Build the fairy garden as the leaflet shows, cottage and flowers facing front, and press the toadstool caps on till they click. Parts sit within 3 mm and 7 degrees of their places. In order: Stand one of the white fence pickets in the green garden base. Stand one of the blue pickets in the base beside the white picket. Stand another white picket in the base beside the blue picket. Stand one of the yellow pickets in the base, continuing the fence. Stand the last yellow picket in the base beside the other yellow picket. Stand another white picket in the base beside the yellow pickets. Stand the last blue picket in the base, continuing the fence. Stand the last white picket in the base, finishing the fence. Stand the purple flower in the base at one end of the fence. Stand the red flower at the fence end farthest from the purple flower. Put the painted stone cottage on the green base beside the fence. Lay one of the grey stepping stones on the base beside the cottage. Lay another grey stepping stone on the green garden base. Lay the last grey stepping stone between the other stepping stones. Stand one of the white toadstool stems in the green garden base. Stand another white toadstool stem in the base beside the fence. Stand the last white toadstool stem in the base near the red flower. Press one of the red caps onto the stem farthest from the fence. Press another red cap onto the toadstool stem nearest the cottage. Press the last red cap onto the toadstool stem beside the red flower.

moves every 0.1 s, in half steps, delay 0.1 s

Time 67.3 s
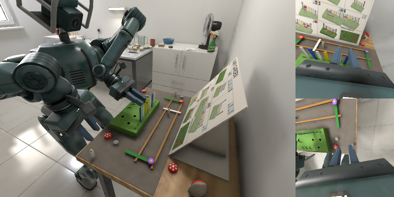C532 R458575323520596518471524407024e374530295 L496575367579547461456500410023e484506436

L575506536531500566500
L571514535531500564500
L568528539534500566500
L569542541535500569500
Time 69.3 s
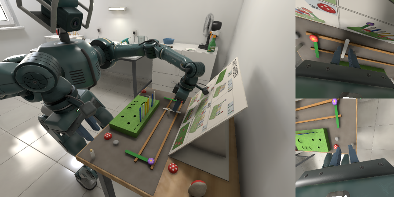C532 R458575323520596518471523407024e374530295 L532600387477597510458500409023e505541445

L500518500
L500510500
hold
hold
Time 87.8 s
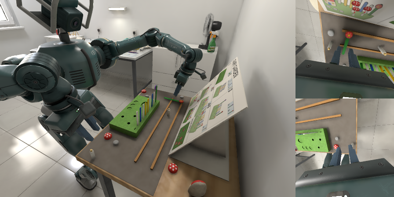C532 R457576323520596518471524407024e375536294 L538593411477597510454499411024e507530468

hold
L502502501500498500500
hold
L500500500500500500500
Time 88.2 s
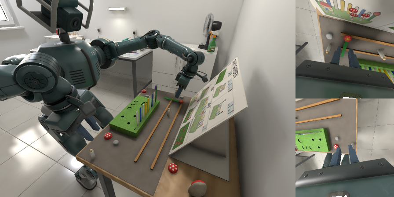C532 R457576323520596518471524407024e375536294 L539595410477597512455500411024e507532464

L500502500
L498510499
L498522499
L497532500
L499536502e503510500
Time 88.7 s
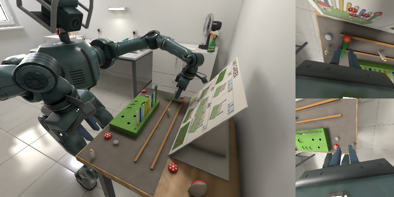C532 R457576323520596518471524407024e375536294 L539597410477597512454500411024e508533464

L500528500e501506498
L498518499
hold
L500502500
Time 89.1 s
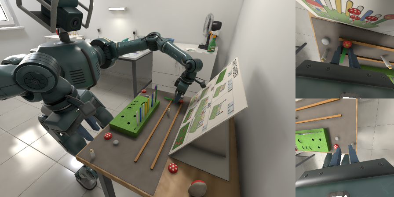C532 R457576323520596518471524407024e375535294 L538603410477597512454500411024e508535464

L500500500500500500476
hold
L500500500
hold
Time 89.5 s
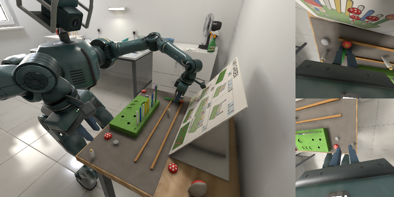C532 R457576323520596518471524407024e375535294 L538604410477597512454500411012e508535464

hold
hold
L500490500
L500478500
L498462496498500496500
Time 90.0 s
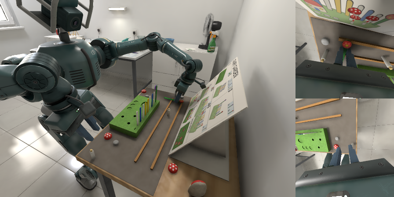C532 R457576323520596518471524407024e375535294 L538603410477597512454500411011e508535464

L493454485496500492500
L482452463491500479500
L471458440484502467500
L459462419476502454500e477438508
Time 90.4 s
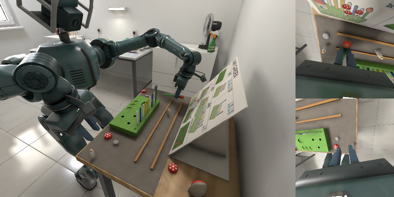C532 R457576323520596518471524407024e375535294 L537594406485598508454500411011e507529466

L452468405472500446500e469434495
L450470405472500446500e466438478
L450470408474502447500
L444470409472502446500
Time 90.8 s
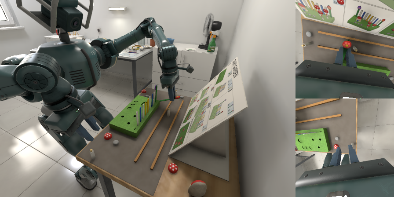C532 R457576323520596518471524407024e375536294 L527587387522597491454502411011e501515464

L435474415472500446500
L430478423473500449500
L426480428474500450500
L422480430474500450500
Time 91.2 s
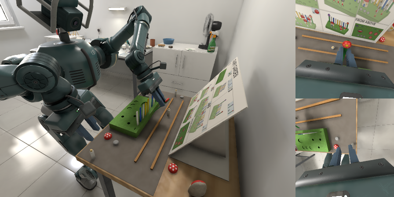C532 R457576323520596518471524407024e375535294 L513581369558577474454504411011e489504450

L417480431473500449500e422502396
L416482435473502451500e447534401
L422486444477502457500e471558413
L438496466483500468500e485556435
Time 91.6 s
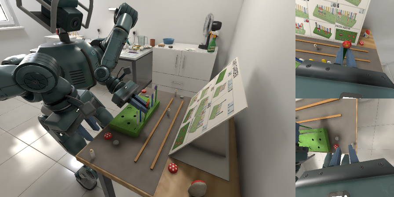C532 R457576323520596518471524407024e375536294 L496577354581545462455505411011e475504428

L458504487489500480500e495544459
L477506501e506530482
L488508506e510520493
L497506505500500500500e507510497
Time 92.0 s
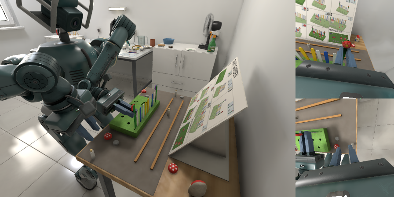C532 R457576323520596518471524407024e375535294 L486577350587527459456505410011e473514418

Le503504500
hold
hold
hold
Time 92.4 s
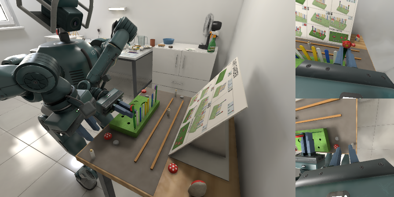C532 R457576323520596518471524407024e375536294 L485578350587527459456505410011e474515418

L499502502
L499504502
L499506502
L502506501
L502508501e507510497
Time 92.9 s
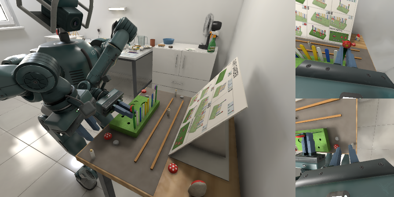C532 R457576323520596518471524407024e375535294 L485579351587527459456505410011e474516418

L500508500e511516498
L500510500e512520496
L500510500e512522496
L500512500
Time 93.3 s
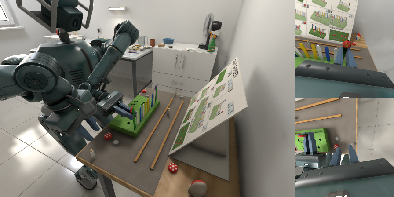C532 R457576323520596518471524407024e375535294 L485581351587527459456505410011e476518417

L502512501
L500512500
L499512502502500501500
L499508502
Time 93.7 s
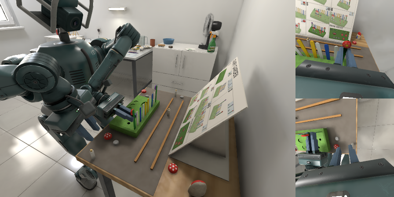C532 R457576323520596518471524407024e375535294 L485584351587527459456505410011e477521416

L500506500
hold
L500500500502500501510
L500500500502500501505
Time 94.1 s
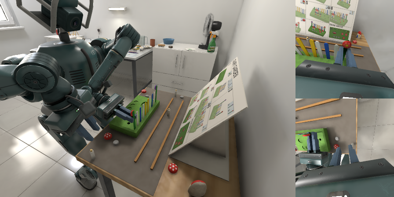C532 R457576323520596518471524407024e375535294 L485584351587527459456505410011e477522416

hold
hold
hold
hold
R510500497502510501516 L498500503
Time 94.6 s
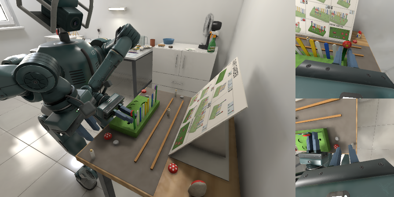C532 R457576323520596518471524407024e375535294 L485585351587528459456505410016e477521416

R522502493503524502500 L492500504
R541504487507544505500 L484498508
R554504482508560506500 L476496510498500499500
R562506478510568507500e547474506 L471488514
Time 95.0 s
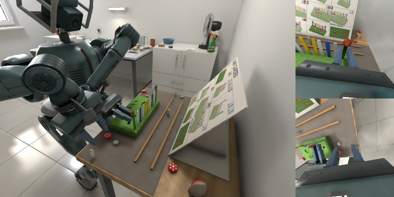C532 R464576321522596516449526418040e379534294 L483584352587528459456505410016e477521416

R568506477513574506500e555472509 L471478516499500502508
R572504475513580506500e556476511 L484468526501500506500
R575506474514582505500e560478513 L503462537504502512500
R573506473515580503500 L524472559507506522500
